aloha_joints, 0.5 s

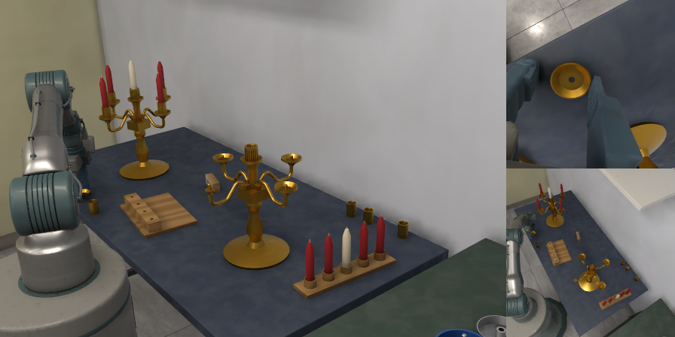R joints -63 64 62 -5 44 111, 384 667 18, 13 12 -98, 69 70 18, 70. Torso joints 125. Base. Camera -338 -1149 841, 58 72 -39, 77 -64 -5
[-1.104, 1.120, 1.076, -0.088, 0.773, 1.946, 0.78, 0.125, 0.000, 0.000, 0.000]

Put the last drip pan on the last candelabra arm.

[-1.103, 1.121, 1.073, -0.080, 0.775, 1.940, 0.37, 0.125, 0.000, 0.000, 0.000]
